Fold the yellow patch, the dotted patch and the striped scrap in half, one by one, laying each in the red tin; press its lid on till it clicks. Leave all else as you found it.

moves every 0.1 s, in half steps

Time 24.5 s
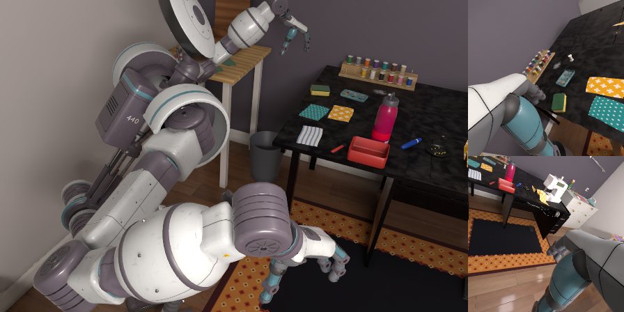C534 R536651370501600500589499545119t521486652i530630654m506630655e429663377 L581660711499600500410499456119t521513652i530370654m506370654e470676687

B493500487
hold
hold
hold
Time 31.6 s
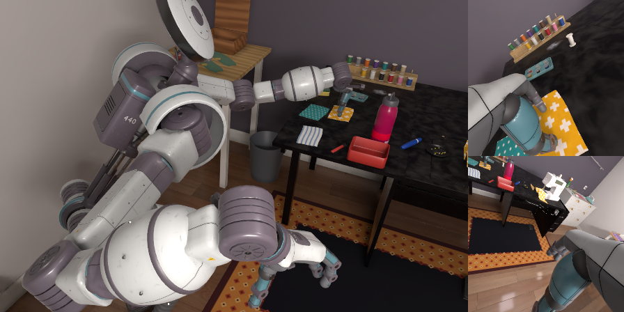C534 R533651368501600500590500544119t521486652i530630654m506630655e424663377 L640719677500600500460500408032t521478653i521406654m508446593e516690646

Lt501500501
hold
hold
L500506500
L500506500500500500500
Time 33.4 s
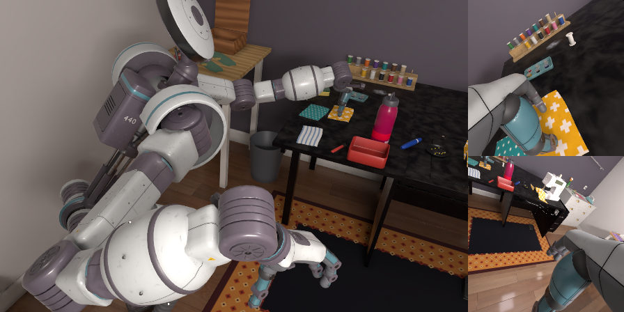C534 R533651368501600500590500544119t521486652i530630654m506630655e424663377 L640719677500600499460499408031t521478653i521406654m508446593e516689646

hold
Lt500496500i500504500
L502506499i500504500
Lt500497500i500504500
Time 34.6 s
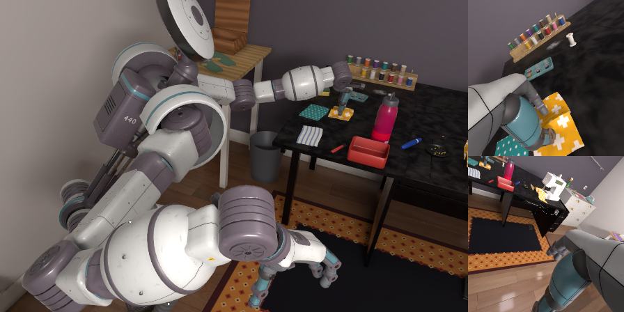C534 R533651368501600500590500544119t521486652i530630654m506630655e424663377 L640719677500600500460500408016t522467653i523415655m508446593e516689646

Lt500497500i501507500
L500506497t500497500i501507499
Lt500497500i501508499
Lt500497500
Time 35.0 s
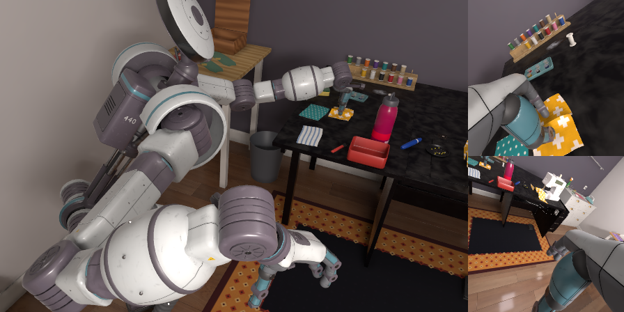C534 R533651368501600500590500544119t521486652i530630654m506630655e424663377 L640719677500600500460500408009t522464653i524422655m508446593e516689646

L500504500t499497500i500505500
Lt499496500i500504500
Lt500496500i501504500
L500506500t500496500i500505500
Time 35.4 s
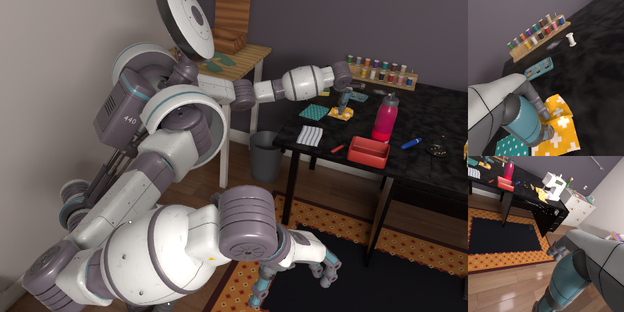C534 R533651368501600500590500544119t521486652i530630654m506630655e424663377 L640719677500600499460499408003t521460653i524427655m508446593e516689646

Lt500496500i500505500
Lt500496500i501506500
Lt500496500i501507499
Lt500496500i501507499
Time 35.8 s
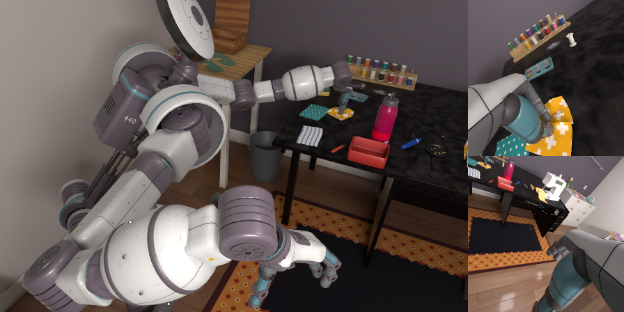C534 R533651368501600500590500544119t521486652i530630654m506630655e424663377 L640718677500600499460500408000t521455653i525431656m508446593e516689646

Lt500496500i501507499
L500506497t500495500
Lt500495500i501505499
Lt500498499
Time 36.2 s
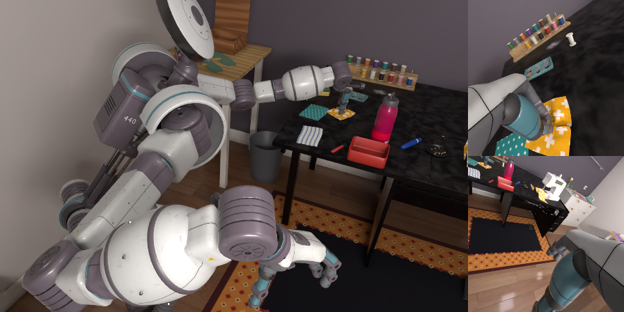C534 R533651368501600500590500544119t521486652i530630654m506630655e424663377 L640719677500600499460499408000t521452654i525435655m508446593e516689646

Lt501494498i501509497m500500498
Lt501492497i502511496m500501496
hold
Lm500500496
Lm500500496
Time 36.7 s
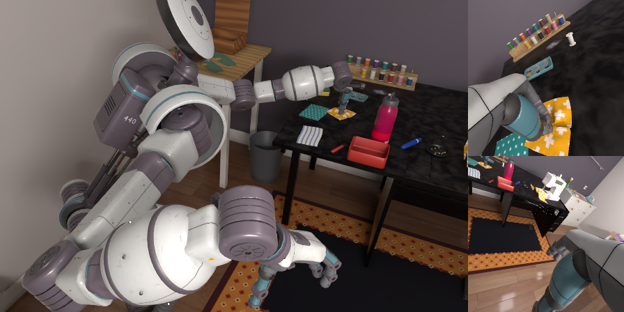C534 R533651368501600500590500544119t521486652i530630654m506630655e424663377 L640719677500600499460499408000t521453653i526436655m508447589e516689646

L500504500m500500496
Lm500500496
L500496500m501500496
L500476500m501500496
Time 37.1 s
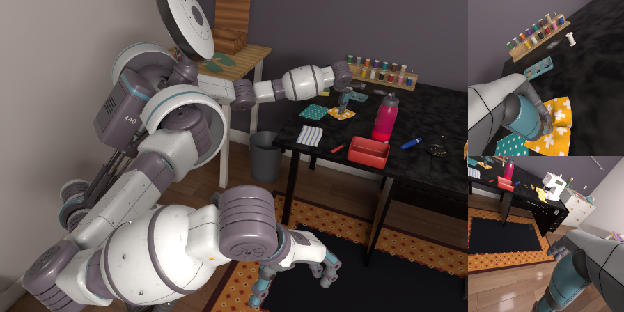C534 R533651368500600500590500544119t521486652i530630654m506630655e424663377 L640718677500600499460499408000t521453653i526436655m509446583e516689646

L500452500m500500496
L500430500m500499497
L500422500
L502432499m500498499
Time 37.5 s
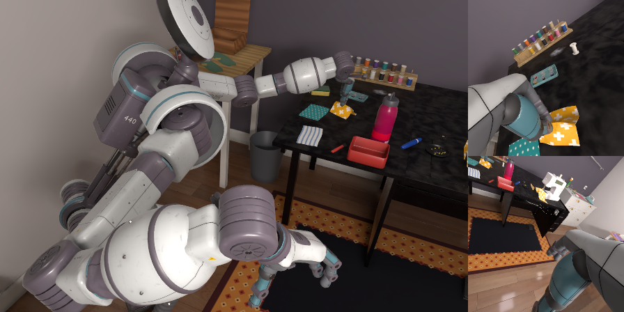C534 R533651368500600500590500544119t521486652i530630654m506630655e424663377 L640705677500600499460499408000t521453653i526437655m509446579e518684647

L502454499
L500480500
L500494500
hold
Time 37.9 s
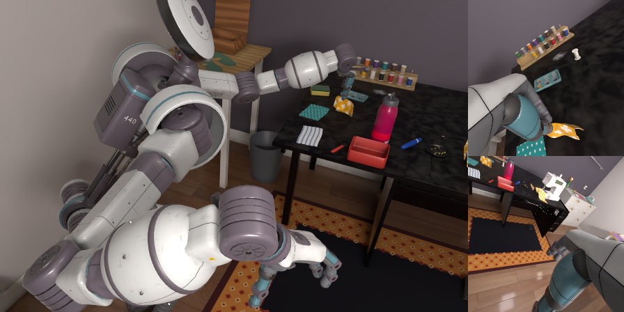C534 R533651368500600500590500544119t521486652i530630654m506630655e424663377 L640699677500600499460499408000t521453653i526437655m509444579e519681647

hold
hold
hold
hold
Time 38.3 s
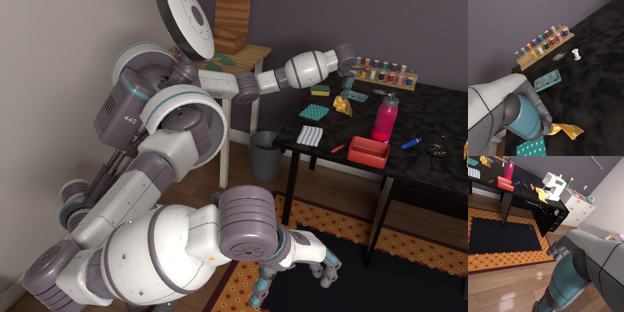C534 R533651368500600500590500544119t521486652i530630654m506630655e424663377 L640699677500600499460499408000t521453653i526437655m509444579e519681647

hold
hold
hold
hold
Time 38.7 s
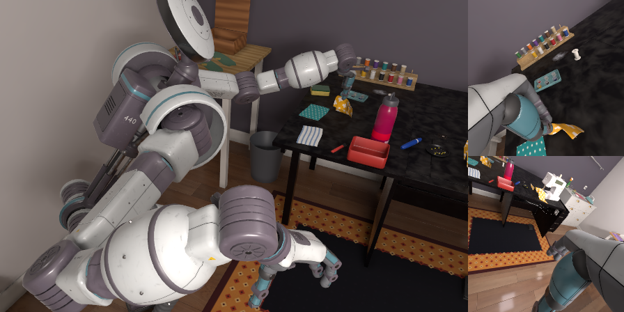C534 R533651368500600500590500544119t521486652i530630654m506630655e424663377 L640699677500600499460499408000t521453653i526437655m509444579e519681647

hold
hold
hold
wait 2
L494474492500504500500
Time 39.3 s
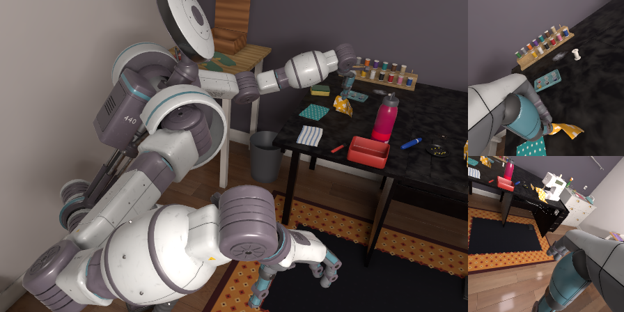C534 R533651368500600500590500544119t521486652i530630654m506630655e424663377 L640699677500600499459499409000t521453653i526437655m509444579e519681647

L485450482500508500500e491490518
L468440453502520499500
L451450426500534500500
L444466406500542500500
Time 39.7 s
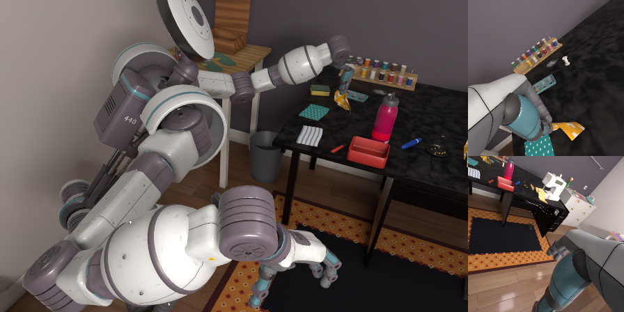C534 R533651368500600500590500544119t521486652i530630654m506630655e424663377 L632687665501600500443501418000t521453653i526437655m509444579e515683652

L445480397500544503500
L451492389500546503500e469536510
L458494386498546501500e475530505
L470494381497548503500e490524495
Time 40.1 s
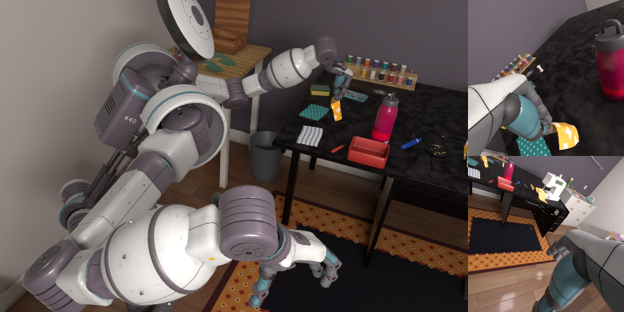C534 R533651368500600500590500544119t521486652i530630654m506630655e424663377 L622684642501600501419502441000t520452653i526437654m509444579e507692654

L485494379497550503500e506516485
L504494378497550503500
L521494380498548501500
L536496381498546501500
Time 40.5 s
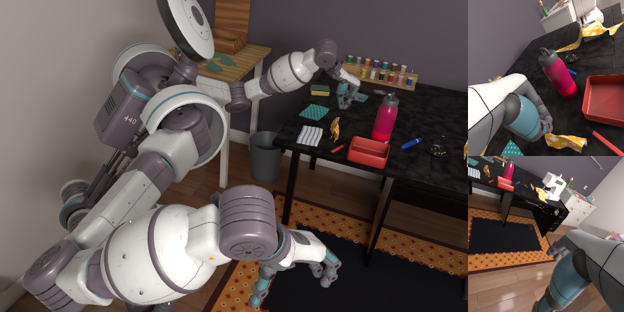C534 R533651368500600500590500544119t521486652i530630654m506630655e424663377 L623683616501600501404501473000t520452653i526438654m509444579e511694649

L541498384498544501500e543484458
L548504389498540501500t502492498e539460478
L550508398498534501500i500505499e533442496
L544510419497524500500e529456491
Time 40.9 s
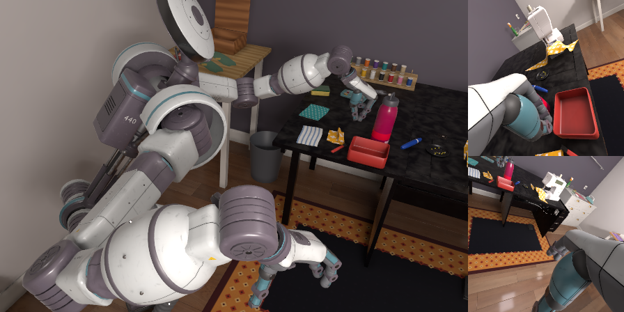C534 R533651368500600500590500544119t521486652i530630654m506630655e424663377 L633684594499600501400499500000t520452653i526437655m509444579e519686644

L533510443497516500500
L518508469t502495499i500503499
L507504489497504497500t502497499i500502499m500501502
Lm500501504
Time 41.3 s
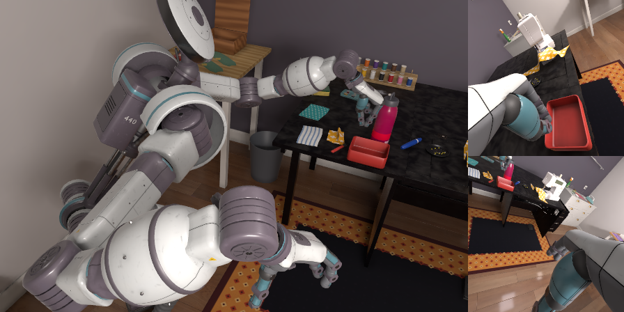C534 R533652368500600500590500544119t521486652i530630654m506630655e424663377 L636685588500600500400500506000t519452653i525436655m509445580e523683641

L500500503i501502500m500501505
L498502504500500500500t502497499i501501500
L492512522500504500500t502503500i500496501m500500504
L485522547500510500500t502513500i498484501m500500506
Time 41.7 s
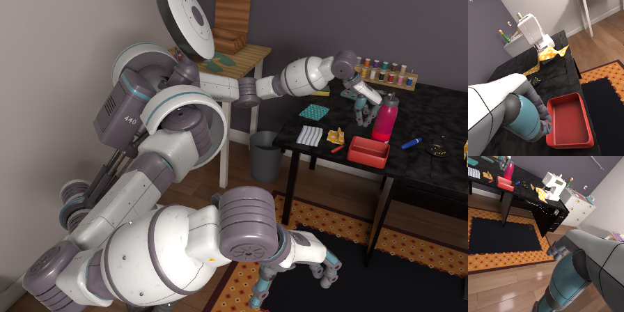C534 R533652368500600500590500544119t521486652i530630654m506630655e424663377 L635687591500600500400500508000t520453653i526434655m509445585e521685642

L479528568500514500500t501518500i497477501m500500507
L476532578498516501500t500516500i497482499m500500506
L476534578498516501500t500509500
L475540576500516500500
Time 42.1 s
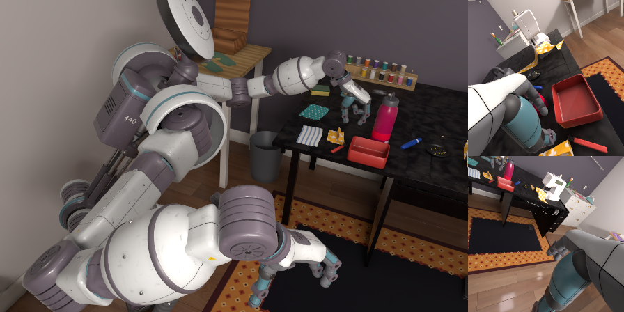C534 R533651368501600500590500544119t521486652i530630654m506630655e424663377 L630693607500600500402500520020t521470653i522414655m509446592e512689651

L477544572500516500500
L479554562498516501500e456518532
L488556542500512500500
L494552521500508500500t500499500
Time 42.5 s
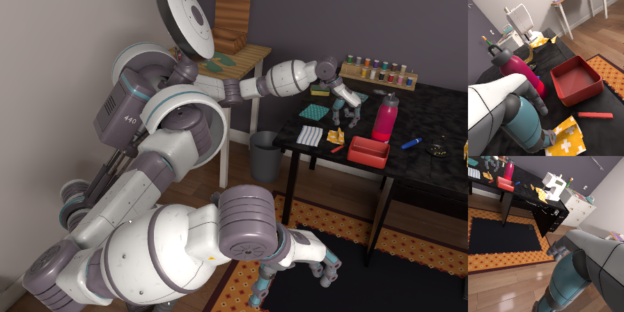C534 R533651368501600500590500544119t521486652i530630654m506630655e424663377 L626705618500600500404500530021t521471653i522413655m509445593e503693658

L497532505
L498512501
hold
hold
L500504500
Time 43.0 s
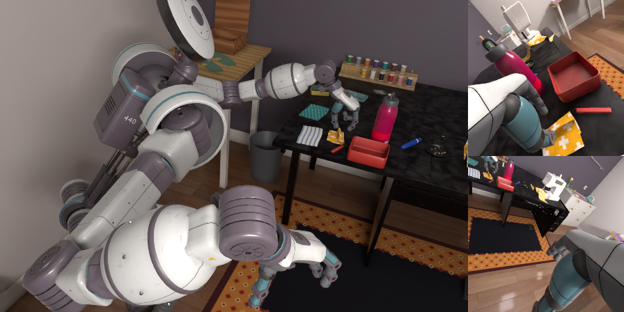C534 R533651368500600500590500544119t521486652i530630654m506630655e424663377 L626708619500600500405500530020t521470653i522413655m509445593e501695658

L502524499503502503500
L503544497502502506500
L503550497
L502544499501500502500
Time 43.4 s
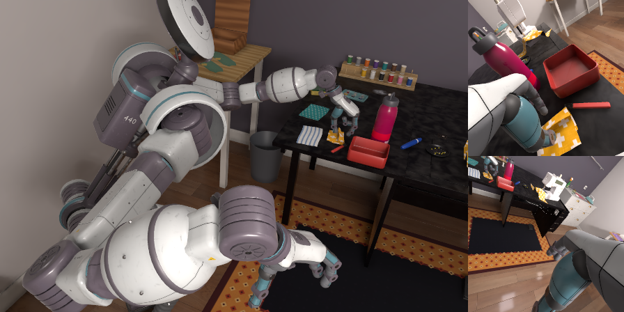C534 R533652368500600500590500544119t521486652i530630654m506630655e424663377 L626715618497600501405497531020t521470653i522413655m509445593e501698656

L500526500
L499510498
hold
L500502500
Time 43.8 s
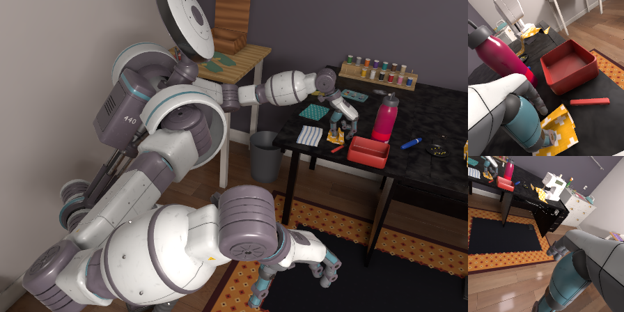C534 R533651368500600500590500544119t521486652i530630654m506630655e424663377 L626718618498600501405497531020t521470653i522414655m509446593e500699656

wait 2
L502500499t500497500i500502500
L503498500t500496500i500503500
L503498500t500496500i500503500
L503500500t500496500i501504500
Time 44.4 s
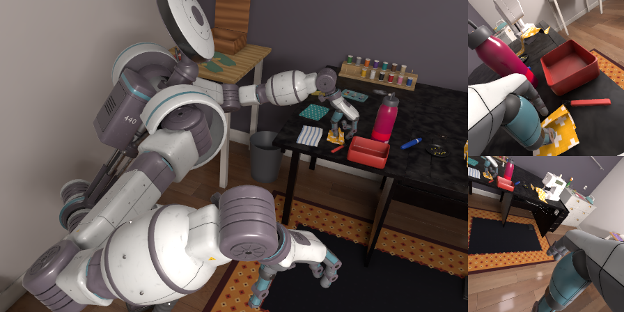C534 R533651368500600500590500544119t521486652i530630654m506630655e424663377 L627718618497600501405497531015t521466653i523416655m509446593e501699656

L503500497t500497500i501504500
L504500499t500497500i501504500
Lt500497500i500504500
L503500500t500496500i500504500
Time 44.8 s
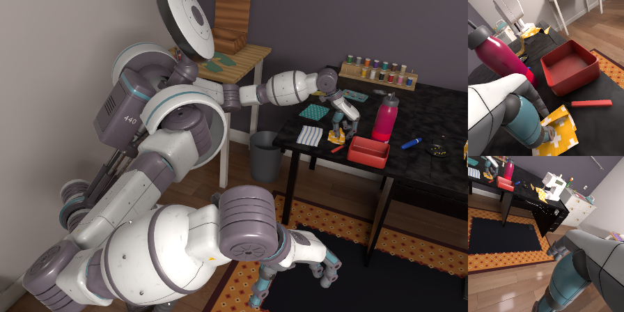C534 R533651368500600500590500544119t521486652i530630654m506630655e424663377 L628718618497600501405497531009t522463653i524421655m509446593e501699655

Li500504500
L503500497t500496500i501504500
L503500497t500496500i501504500
L504500499i500504500
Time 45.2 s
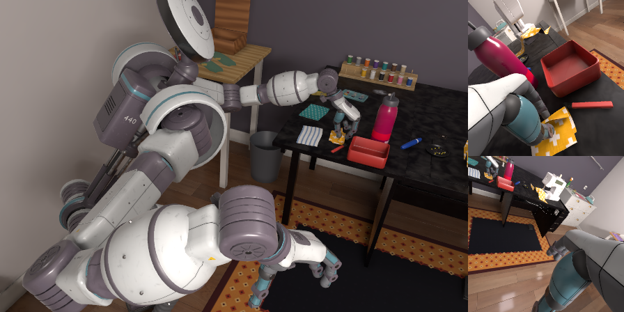C534 R533651368500600500590500544119t521486652i530630654m506630655e424663377 L628718618497600501405497531002t522458653i524426655m509446593e502698655

Lt500496500i500504500
L503500500t499496500i500504500
L503500500t499496500i500504500
L503500497t500496500i501504500
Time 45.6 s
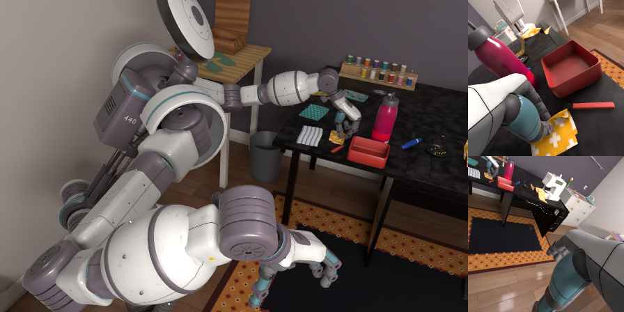C534 R533651368500600500590500544119t521486652i530630654m506630655e424663377 L629718618497600501405497531000t521454653i524431655m509446593e503698655

Lt500496500i500505500
Lt500496500i501505500
Lt500495500i501506499
Lt500493499i501506498
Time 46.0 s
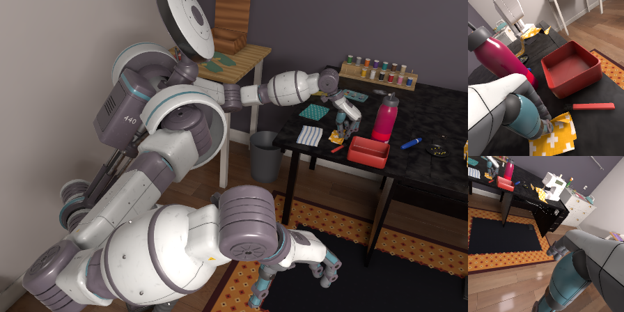C534 R533651368500600500590500544119t521486652i530630654m506630655e424663377 L629718617497600501405497531000t521453654i525433656m509446593e503698654

Lt500496499i500504499
Lt501492497i501509497m500500499
Lt501490497i502512497m500501496
hold
Lm500500496
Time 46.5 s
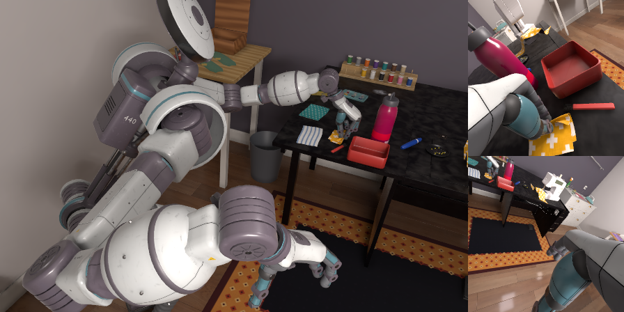C534 R533651368500600500590500544119t521486652i530630654m506630655e424663377 L629718617497600501405497531000t521453654i525434655m509446589e503698654

Lt501488497m500500496
Li502510497m500500496
Lm500500496
Lt501488496m500500496
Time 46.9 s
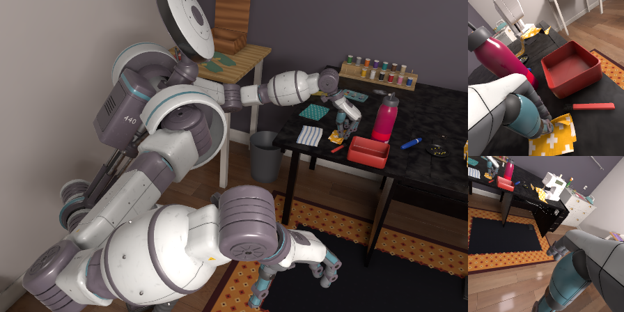C534 R533651368500600500590500544119t521486652i530630654m506630655e424663377 L629718617497600501405497531000t521453655i526434656m509446585e503698654

Lm500500496
Lm500500496
L501484502m500499497
L500458500499500498500
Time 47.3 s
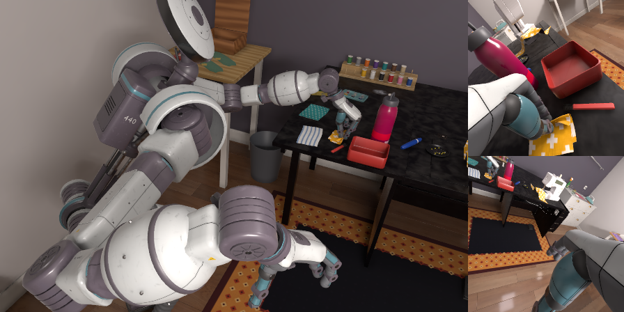C534 R533651368500600500590500544119t521486652i530630654m506630655e424663377 L629717618497600501405497531000t522453654i526434655m509446580e503698655

L500432500m500498499
L500420500500500497500
L499422498500500497500
L499432498499500498500
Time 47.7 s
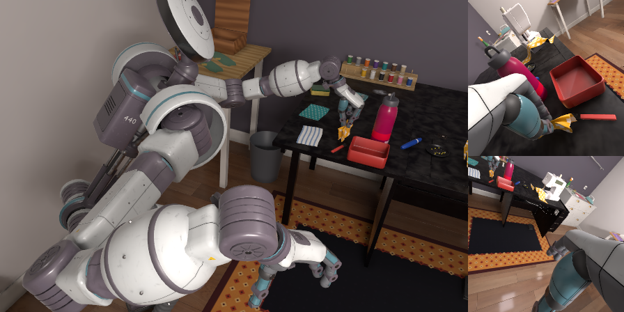C534 R533651368500600500590500544119t521486652i530630654m506630655e424663377 L629701617499600501405499531000t522453654i526434655m509444579e506692656

L500454500
L501480502
hold
hold
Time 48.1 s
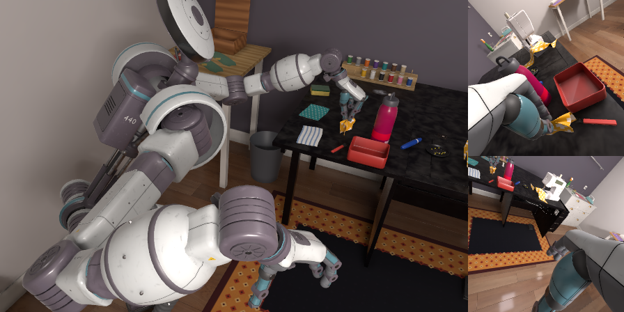C534 R533652368500600500590500544119t521486652i530630654m506630655e424663377 L629695618500600500405499531000t522453654i526434655m509444579e507689656

hold
hold
hold
hold
